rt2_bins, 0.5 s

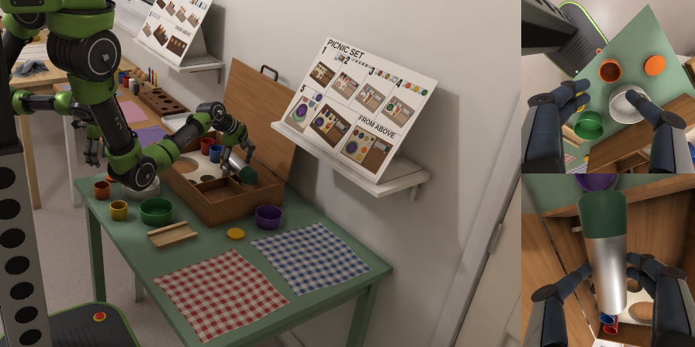R 626 -36 163, 22 -1 -98, -98 4 -22, 47, tips 0 -31 145, 12 32 147, -12 32 147. L 209 186 159, 0 0 -100, 70 71 0, 50, tips 0 34 145, 12 -33 146, -12 -33 146. Base. Camera -219 -1369 1027, 50 71 -49, 84 -53 9

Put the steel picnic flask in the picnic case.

0 168 134 96 127 119 139 191 128 128 128 128 128 128 128 128 128 128 128 128 128 128 128 154 128 128 128 128 128 128 128 128 128 128 128 128
